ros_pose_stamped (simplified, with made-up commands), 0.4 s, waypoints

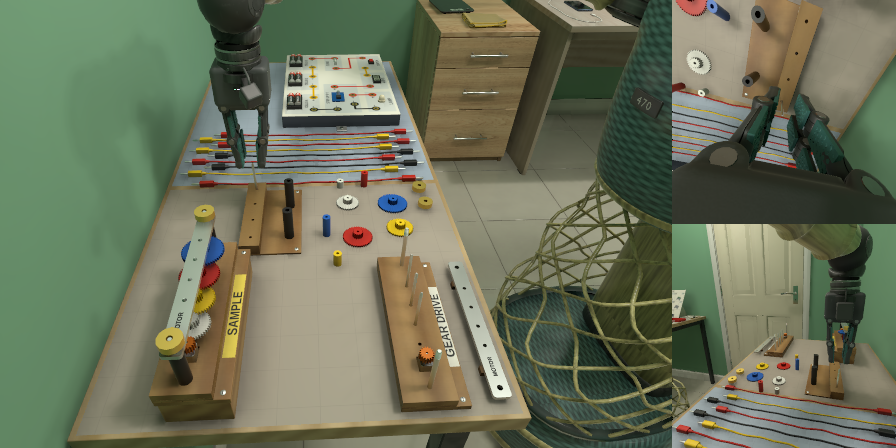R 839 -74 112, 0 1 -100, 99 -12 0, 22. Camera 817 576 499, -14 -75 -65, -98 18 1
pose: {position: {x: 0.8393, y: -0.0741, z: 0.1123}, orientation: {x: -0.750, y: -0.662, z: -0.005, w: 0.003}}
gripper: {position: 0.0220}

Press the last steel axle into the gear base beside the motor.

pose: {position: {x: 0.8413, y: -0.0773, z: 0.0607}, orientation: {x: -0.750, y: -0.661, z: -0.006, w: 0.001}}
